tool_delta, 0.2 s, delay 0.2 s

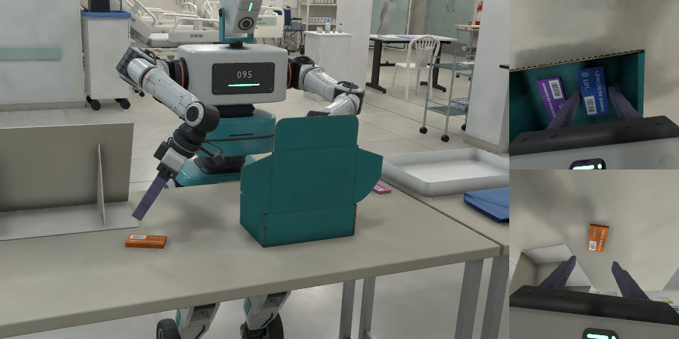R -245 511 1347, -53 85 2, -4 0 -100, 88. L 172 589 1475, 1 100 -2, 93 0 37, 71. Base. Camera 607, 1 29 96, 100 -3 0

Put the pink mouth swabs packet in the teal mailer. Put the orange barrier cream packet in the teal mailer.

R501501501500500500500 L501500477500500500501 B500500500
